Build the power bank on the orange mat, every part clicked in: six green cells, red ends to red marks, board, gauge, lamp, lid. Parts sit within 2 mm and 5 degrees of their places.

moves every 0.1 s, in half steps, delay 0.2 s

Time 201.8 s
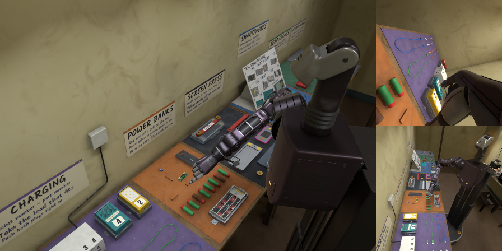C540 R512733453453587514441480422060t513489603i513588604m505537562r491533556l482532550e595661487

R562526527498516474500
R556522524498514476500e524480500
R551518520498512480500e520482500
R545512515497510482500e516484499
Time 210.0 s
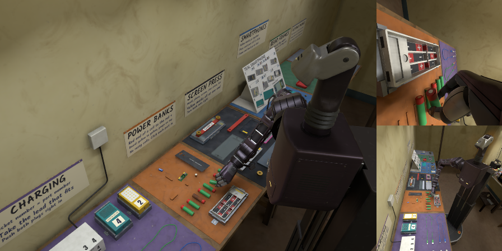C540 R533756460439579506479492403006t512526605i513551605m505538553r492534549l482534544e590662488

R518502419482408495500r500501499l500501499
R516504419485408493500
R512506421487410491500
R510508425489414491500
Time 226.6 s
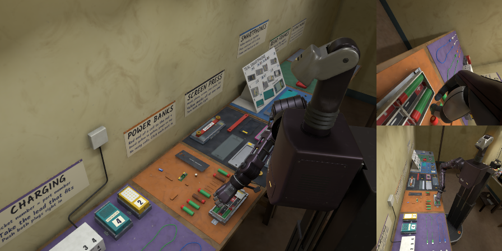C540 R532755436468591527436500423004t513528604i514553604m505536561r492534554l482533549e596673479

hold
R498500500t500495500i499505500
R491502509502500502500t501493500i500507500
R484508523506500504500t500494500
R470514546509500511500t500496500
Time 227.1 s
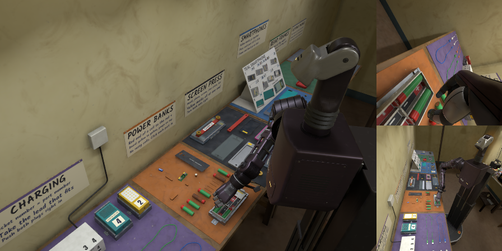C540 R531755436467591527436500423015t512520604i513559605m505536562r492534556l482533550e596672480

R457520565513500515500
R450522578515500517500
R450524578515500517500
R461518561511500513500
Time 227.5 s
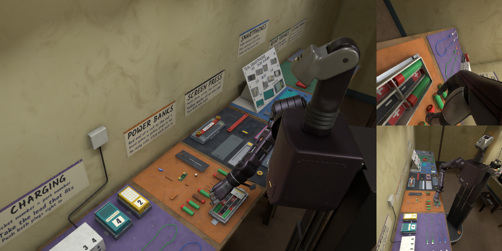C540 R525758446461586533436500423024t512514604i513565605m505536562r492534556l482533550e596675478

R475512540509500509500
R487506519
hold
R498500500
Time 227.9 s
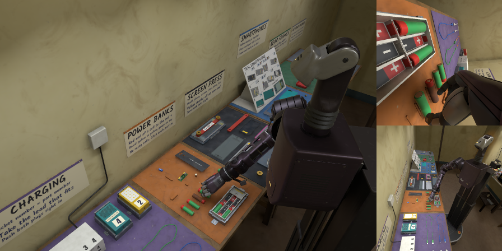C540 R518761457454580538436500423024t512514604i513565605m505536562r492534556l482533550e597678474

hold
hold
R498506498t500506500i500495500
R498514498500502500500
R498522498
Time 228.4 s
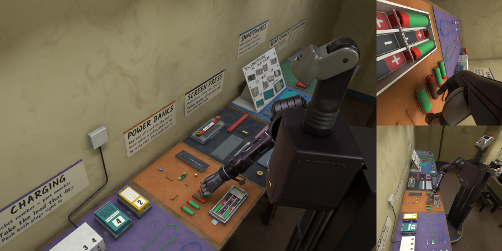C540 R518761458454580539436500423023t513515604i513564605m505536562r492534556l482533550e597679474

R500526498500502502500t500504500i500495500
R500522498t500504500
R500514498t500504500i500496500
Rt500504500i500495500
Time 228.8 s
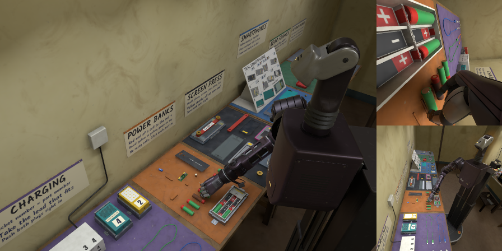C540 R518765458454580539435500424015t513520604i513559605m505536562r492534556l482533550e598682470

Rt500504500
Rt500499500i500495500
Ri500495500
Ri500495500
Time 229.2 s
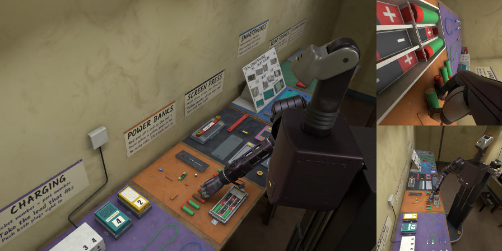C540 R518766458454580539435500424009t513524605i513553605m505536562r492534556l482533550e599684468

hold
Rt501506499i501495498r500500499l500500499
Rt501512497i502491496m500500498r500500497l500500498
Rt501514497i502490496m500500497
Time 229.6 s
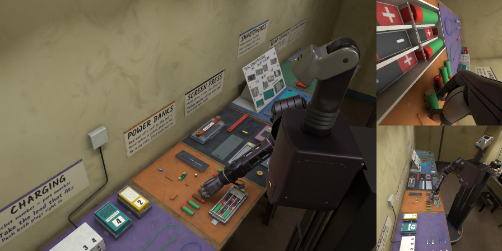C540 R518766458454580539435500424009t513522605i513550606m505536562r492534556l482533550e598684468

Rl501500498
R500488498i502489496m500500497r500500498l501501498
R500474498m500500497r500500498
R502456498500496498500r500500498l500500498
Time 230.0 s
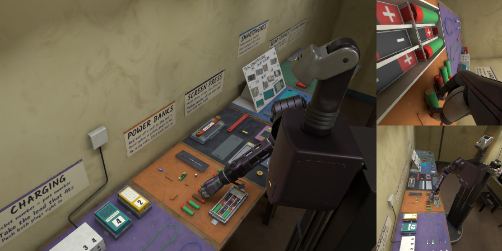C540 R518766458454580539435500424006t513524604i514550605m505536559r492534553l482533548e598684468

R506446496500488498500i501488496m500500497r500500498l500500498
R519454493502466498500t501512496r500500498
R531472490504444498500t501513496m500500498r500500498l500500498
R543490489506424496500i502488495m500500498r500500498
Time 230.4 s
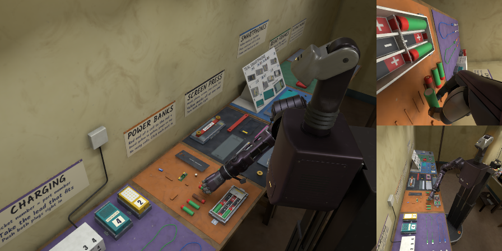C540 R520757457451580535442500419006t513524605i514550605m505537555r492534550l482533545e598674477

R547498490508416497500e495476518
R549502490508410499500e489484515
R549502488508410499500m500501499r499501499l500501499e481488515
R547502490508410501500
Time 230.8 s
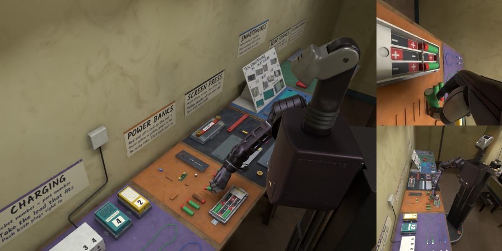C540 R528756455440580510490506401006t513525604i514550605m505537554r492534548l482533544e597669482

R547504488508410501500
R545506489508410503500
R543506487508414503500
R533504490506430502500t502513496r500501499l500501499
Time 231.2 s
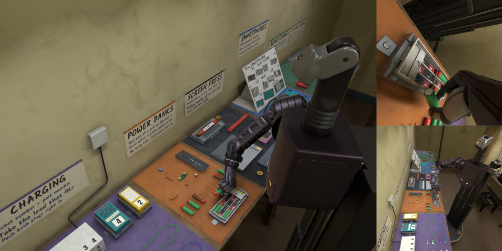C540 R536756452441579483541510409007t513525604i514550605m505537553r491535548l482534543e593667484

R523504492504450502500
R510502495502472500500
R504500496
hold
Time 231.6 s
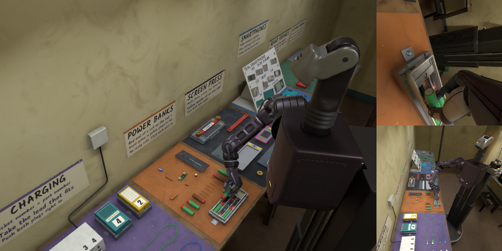C540 R543757450452579461575514436007t513525604i514550605m505538553r491536547l482535542e587668485

hold
R500504498504500494500
R502508498509500493500
R502512498509500493500
R500514498
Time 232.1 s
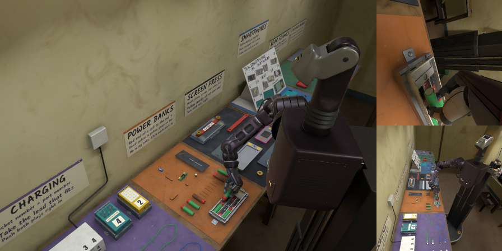C540 R543758450454580462576514437007t513525604i514550605m505538553r491536547l482535542e587668485

R500512498
hold
hold
hold
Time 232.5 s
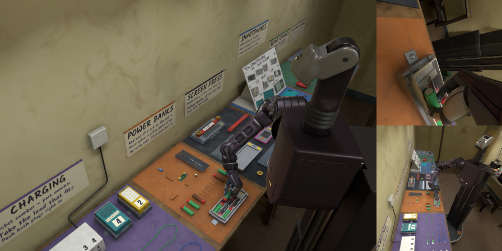C540 R544760450456583465577514437007t513525604i514550605m505538553r491536547l482535542e586669485

Rt501507498i501494498
Rt500501500i500499500
Rt500498500i500502500
Rt500496500i500504500
Rt500496500i500504500
Rt500498500i500504500m500500501r500499501l500499501
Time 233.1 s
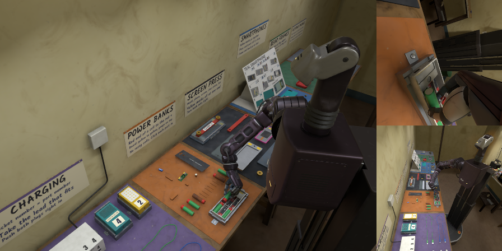C540 R544760450456583465577514437009t513523605i514552605m505538553r491536547l482535542e586670485

Ri499504500m500499505r500498503l501498502
Rm500500505r500499505l500499503
R498496498498500498500m500500505r500499504l501498504
R498488498496500496500m500500505l500499505
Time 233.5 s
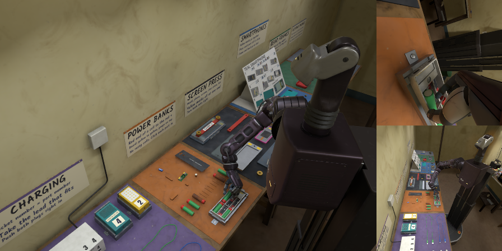C540 R544760450456583465577514437014t513521604i514556605m505537556r492534549l482534544e586669485

R498484500495512492500m500500502r500500502
R498480498495528490500m500500502r500500502
R498484496495550490500m500500502
R499490492497568492500r500500502l501500501
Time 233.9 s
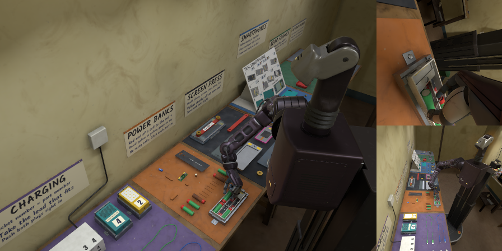C540 R544758450458583464574509434014t513521604i513558605m505537560r492534552l482533549e586668485

R499498492499582492500
R499500492501586490500r500500502
R497500492499586490500
R497500492499586492500
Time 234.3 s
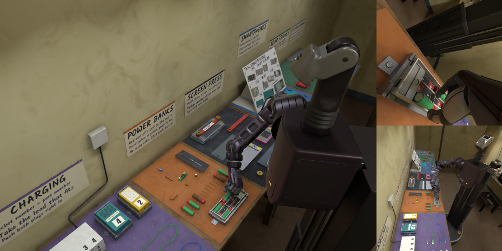C540 R543757450452585480545505411014t513521604i513558605m505537562r492534554l482533550e591665486

R495500492496586494500
R495500492496586494500
R494500494494584494500
R494502494494580496500
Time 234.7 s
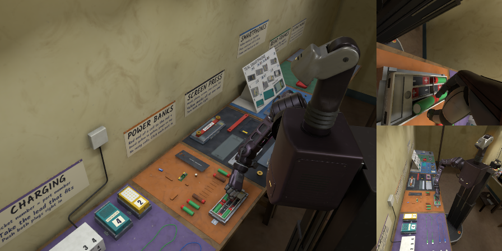C540 R543757450453588507490502401014t513521604i513558605m505537562r492534556l482533550e599663484

R494508496496564498500
R494516496498540498500
R496522496498520500500
R496526498
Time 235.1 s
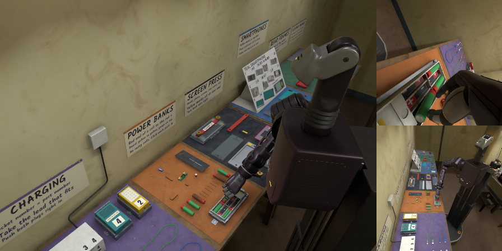C540 R543758450465590525442500418014t512521604i513558605m505537562r492534556l482533550e606666479

R498524498
R500520498t504502500
R500520500t505502500i500502501
R500518500t505503500i500503502
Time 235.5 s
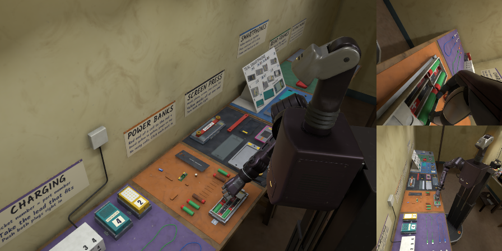C540 R542760449467590527435499424015t510519604i512556604m505537562r492534556l482533550e609670475

R500508502t506503500i500504502
R500492502t506504500
R500480500t506504500i500505502
R496468498502498498500t505502500i500503501
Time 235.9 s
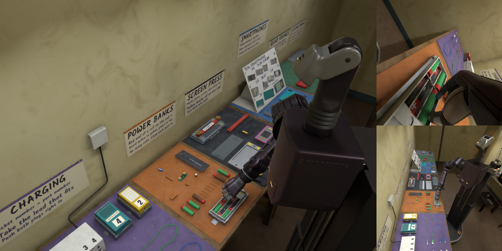C540 R543760449467590527435499424014t511520604i512556605m506537562r492534556l482533550e609669475

R498470496t499500500i500499500
R498482498t497498500i500498499
Ri500498499
hold
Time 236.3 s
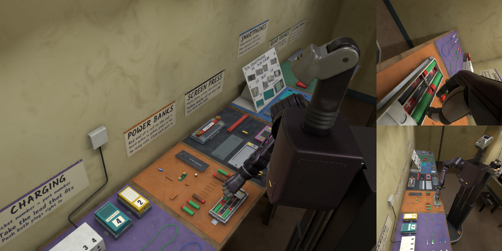C540 R542756449468591527435500424014t516522605i513560607m505537562r492534556l482533550e608665478

hold
hold
hold
R484502495502500502500t500493500i500506500
R469504492504500504500
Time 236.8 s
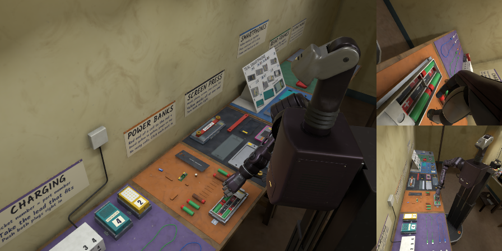C540 R542755450468591527436500424015t513521605i513558606m505537562r492534556l482533550e608665479

R439510487506500506500
R413514483507502509500t500498500e438542503
R391516480511502513500e426554496
R383518477513502513500e425560484
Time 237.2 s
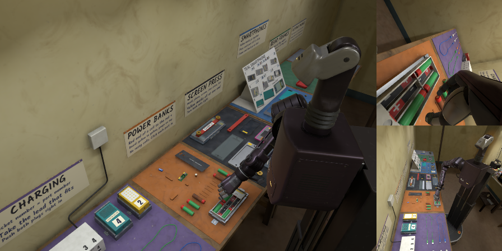C540 R533757448464588530435500424024t513514605i513564606m505537562r492534556l482533550e601670479

R386518475513500513500e430560477
R397516478511500513500
R421510482507500511500
R449506488506500506500
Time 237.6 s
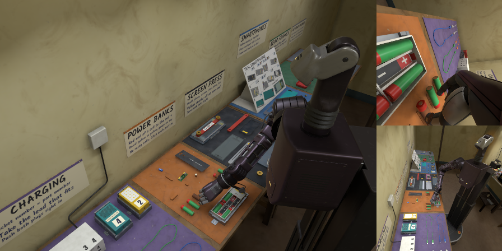C540 R511760444457582538435500424024t513514605i513564606m505537562r492534556l482533550e587681475

R474504494
R490502497
R498500498
hold
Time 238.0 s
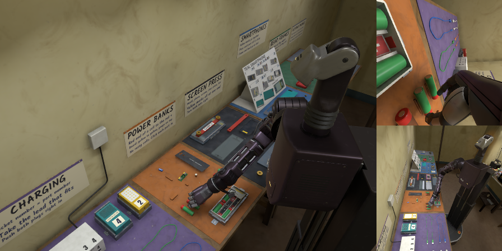C540 R504761443454580540435500424024t513514605i513564606m505537562r492534556l482533550e583685473

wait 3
R500500500
hold
hold
R500500498
hold
hold
R500506498t500506500i500494500
R502514498
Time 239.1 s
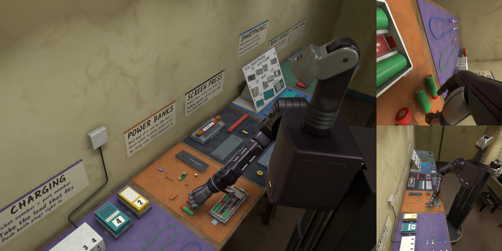C540 R505761443454580539435500424024t513514605i513564606m505537562r492534556l482533550e583685473

R502524498t500506500i500494500
R502526498t500505500i500494500
R502522500t500504500i500494500
R502514500t500504500i500494500
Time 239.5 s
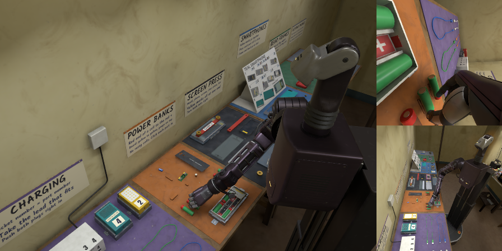C540 R505764443454580539435500424015t513520605i513558606m505537562r492534556l482533550e584687470

R500506500500498500500t500504500i501494500
R500502498t500505500i501494500
Rt500501499i500497499
Rt500506498i501493497m500500499r500500499
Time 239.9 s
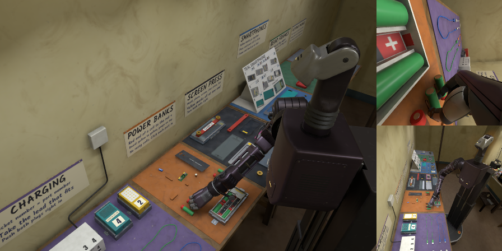C540 R505767443454580539435500424008t513524605i513552606m505537562r492534556l482533550e584688469

Rt501511496i502488495m500500497r500500497l500500498
Rt501515496i502486495
Rm500500497l501500498
Rm500500497r500500498l501500498
